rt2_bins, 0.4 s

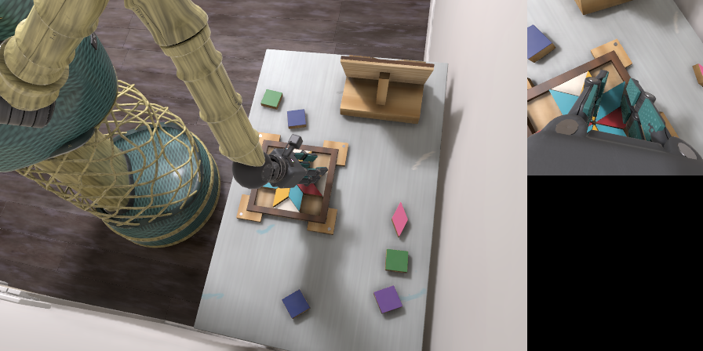R 658 -481 51, 56 18 -81, 31 -95 0, 33. Camera 600 -919 1077, -6 41 -91, 96 -24 -17

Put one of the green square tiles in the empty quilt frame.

0 128 128 128 128 128 128 145
